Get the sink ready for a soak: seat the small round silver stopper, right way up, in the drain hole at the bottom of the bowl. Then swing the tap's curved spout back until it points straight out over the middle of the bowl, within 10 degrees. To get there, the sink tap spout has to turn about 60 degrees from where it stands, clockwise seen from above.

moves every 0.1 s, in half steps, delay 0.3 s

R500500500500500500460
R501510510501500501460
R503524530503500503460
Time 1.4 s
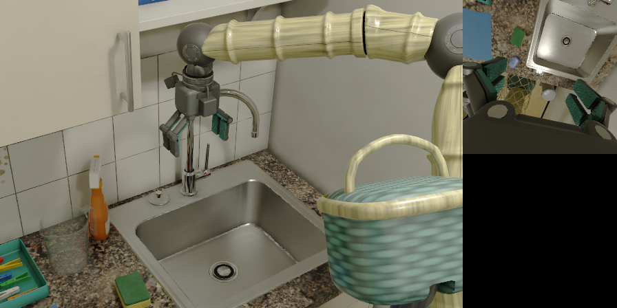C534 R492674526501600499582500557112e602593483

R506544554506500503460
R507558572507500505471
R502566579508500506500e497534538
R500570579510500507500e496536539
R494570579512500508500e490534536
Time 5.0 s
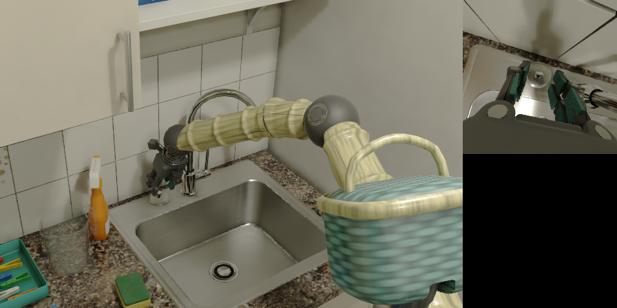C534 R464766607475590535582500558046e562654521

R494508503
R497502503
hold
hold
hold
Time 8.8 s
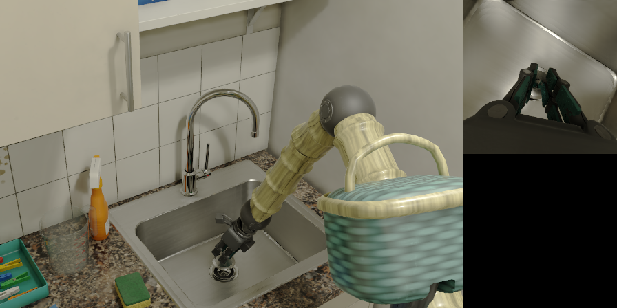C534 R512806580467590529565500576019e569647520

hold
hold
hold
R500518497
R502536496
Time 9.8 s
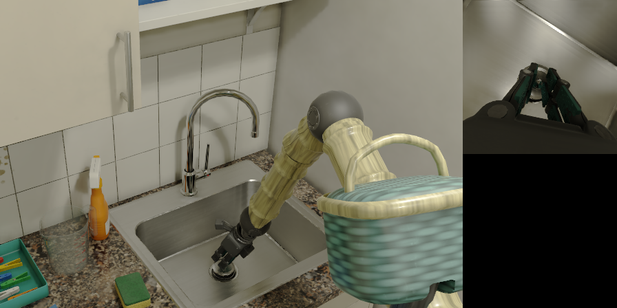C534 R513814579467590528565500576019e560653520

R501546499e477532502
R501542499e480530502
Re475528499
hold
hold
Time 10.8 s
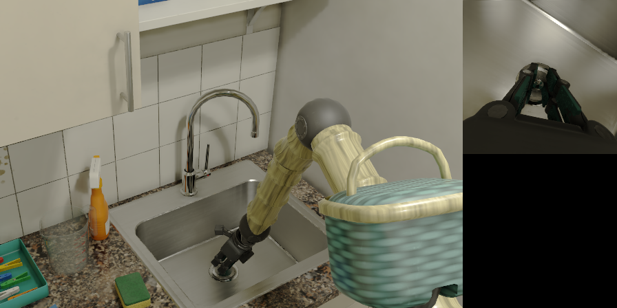C534 R513816579467590529565500576019e557655519

R501496499
hold
hold
R501496499500500500521
hold
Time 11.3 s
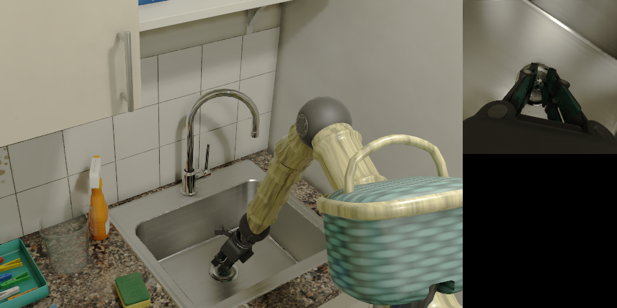C534 R513816579467590529565500576018e558654519

hold
hold
R499488499e507490499
R499464499e527474500
R501436501e551454499
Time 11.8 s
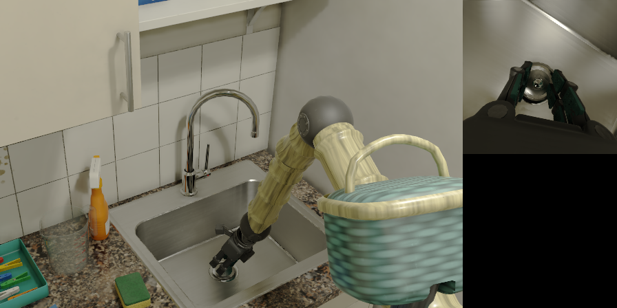C534 R513816579467590529565500576040e559654519

R507414507501502501500e574442497
R509404513503504503524e578438493
R513402520505506506500e570438487
R520404528507508507500e552438479
R524408532508508506500e532440473
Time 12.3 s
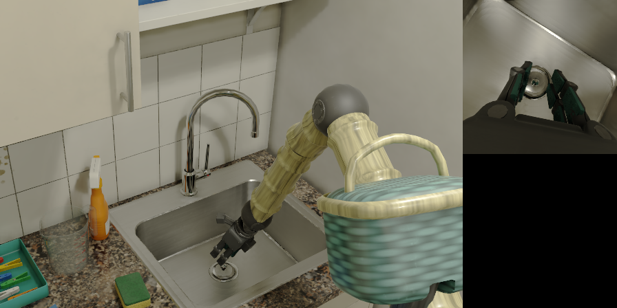C534 R514803580467589529566500575040e568644518

R524408535510508507500
R524408538510510507500
R525408539510510507500
R527410538510510507500
R527410538511510509500
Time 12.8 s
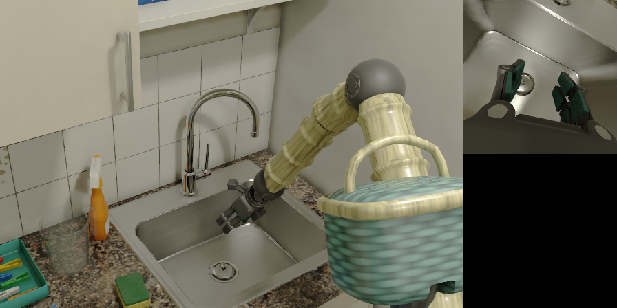C534 R519777588463585538571499571064e579627512

R525408539511510509500
R522406539510508507500
R527408538510508507500
R528408539511510509500e527464470
R524408538511510509500e524466470
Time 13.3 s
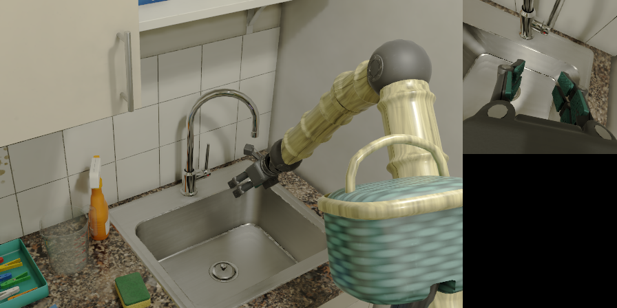C534 R526752599461578549577499563064e587613503

R523408536510510507500e532470473
R525408536510510507500e532474476
R524420535510508507500e526478478
R516442526505506506500e518486484
R508464514503504503500e507490490
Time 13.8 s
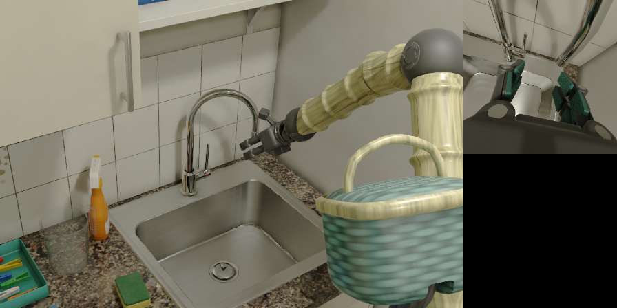C534 R533727610460570559583499556064e600605497

R504478507504502502500e499492493
R501488504e493496495
R501496501e494498497
Re496498498
hold
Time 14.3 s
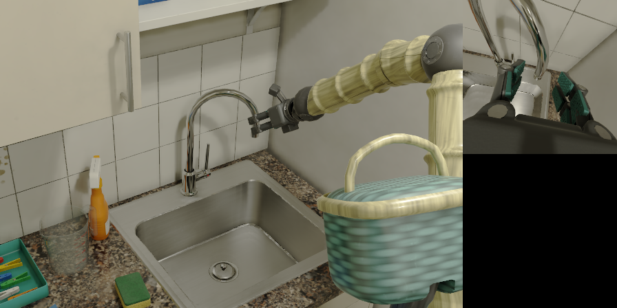C534 R537712616460565565585500552064e606601493

hold
hold
hold
R497498497
hold
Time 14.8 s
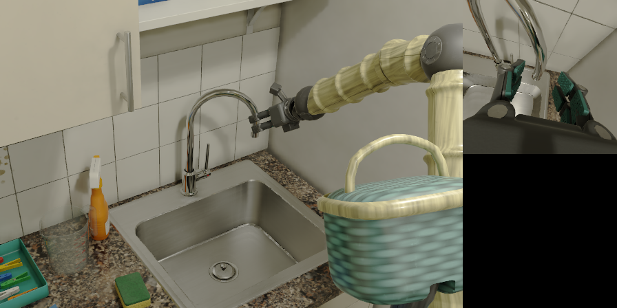C534 R538712616460564565585500552064e605601493

hold
hold
hold
R491514514
R481530526
R477542534
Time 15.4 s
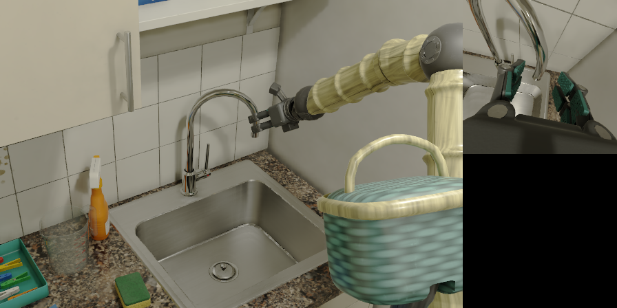C534 R538712616460564565585500552064e605601493

R476542536
R479532527
R485522519
R491510511
hold
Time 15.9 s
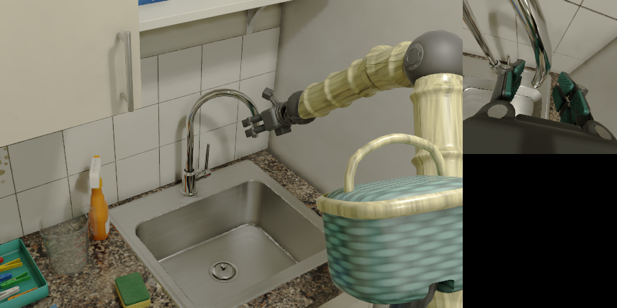C534 R533720623460565565585500552064e600608500

hold
R500496497500500500460
R499498499500500500460
R499500499500500500460
R499500499500500500460
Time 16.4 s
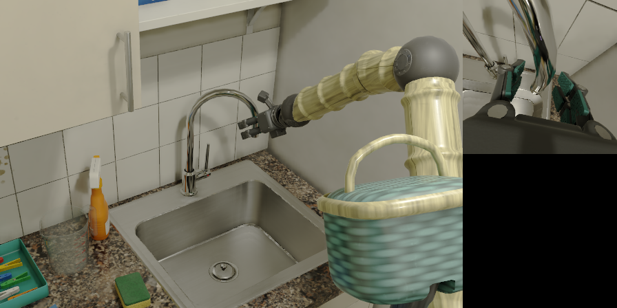C534 R531723626460564565585500552064e598612503

R499498499500500500476
hold
hold
hold
hold
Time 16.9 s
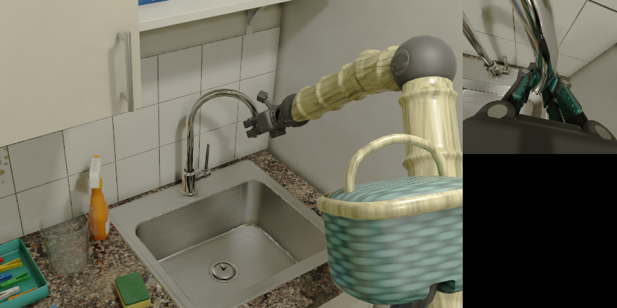C534 R531723626461565566585498552022e596611502

R500498476498502504500
R499498452498504504500
R495498426498506504500
R488498410498508504500e406458434
R478498409498508504500e408464430
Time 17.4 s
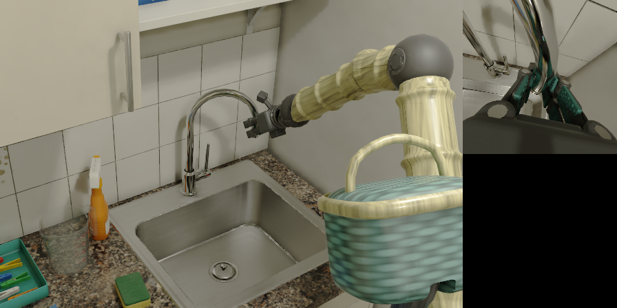C534 R531723623462565566586498551022e584606497

R471498412497508503500e409472428
R462498415497506503500
R452498416500506503500
R445498423500506503500
R439500431499506501500
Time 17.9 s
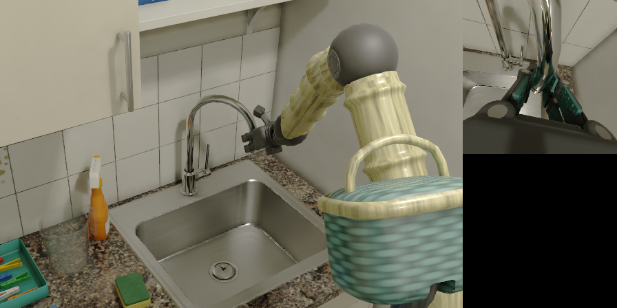C534 R528723603467564569590499544023e559598480

R446500447499504501500
R458500460499504501500
R474500478
hold
hold
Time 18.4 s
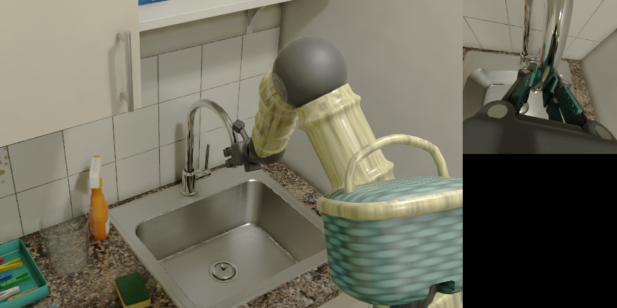C534 R514723584472564572593500536023e533598458

hold
hold
R499500499500498500524
hold
hold
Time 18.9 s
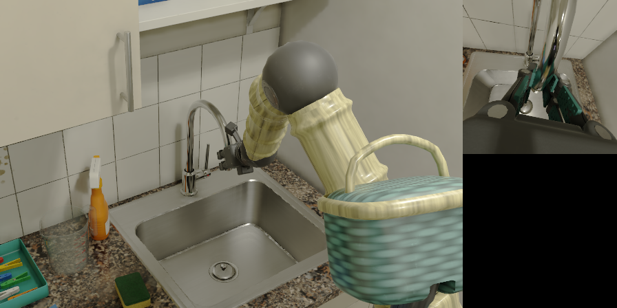C534 R512723582473564572593500536022e533598457

hold
R502498496500500500540
R505486485500500500540
R511474471500500500540
R517458454500500500530
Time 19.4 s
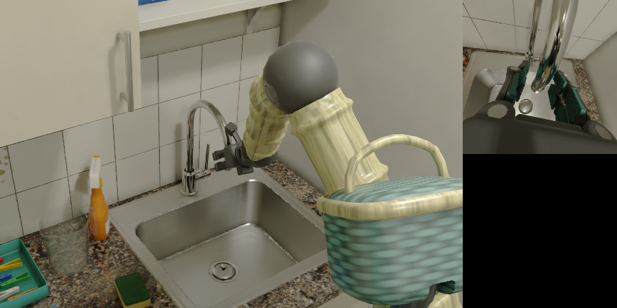C534 R511723582472564571593500536046e533598458

R524448443e529454440
R524444437e535452435
R521446440e541454435
R518456451e538462446
R514468465e531472463
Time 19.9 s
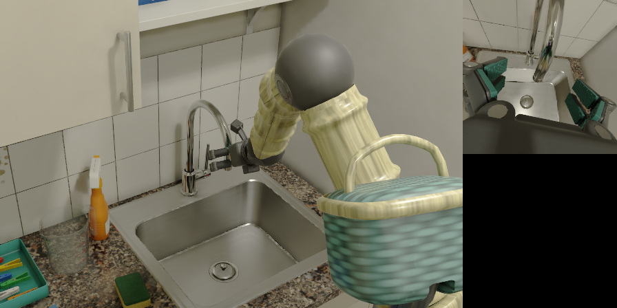C534 R515715573472564572593500536112e537590448

R506484483e518484481
R500496494e509496495
Re503500500
hold
hold
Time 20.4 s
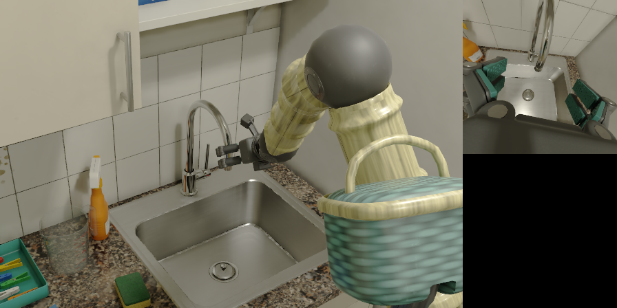C534 R520704561472564572593500536112e545582435

hold
hold
hold
hold
hold
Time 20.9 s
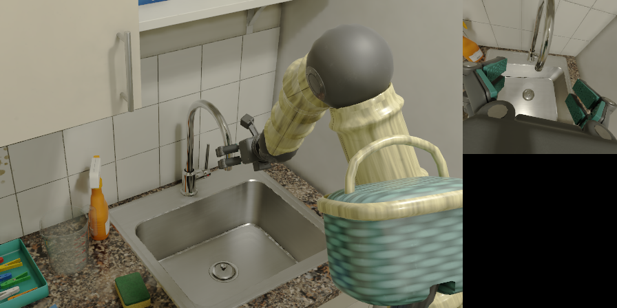C534 R520705561472564571593500536112e545582435

hold
hold
hold
hold
hold
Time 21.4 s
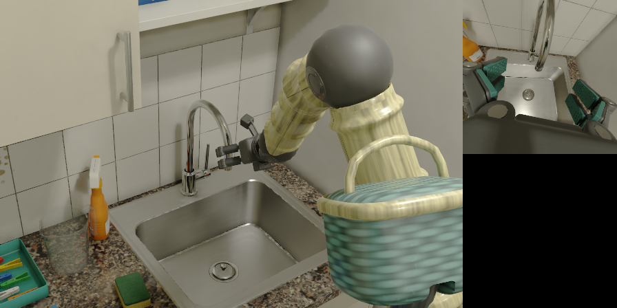C534 R519705561472564571593500536112e545582435

hold
hold
hold
hold
hold
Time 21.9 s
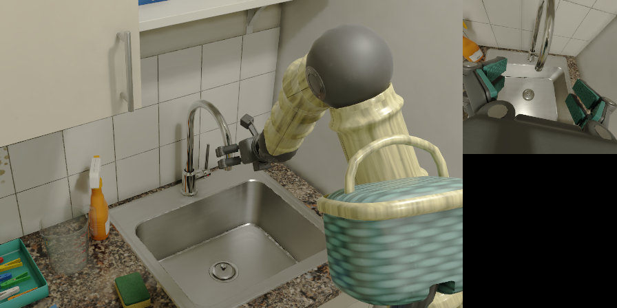C534 R519705561472564571593500536112e545582435

done
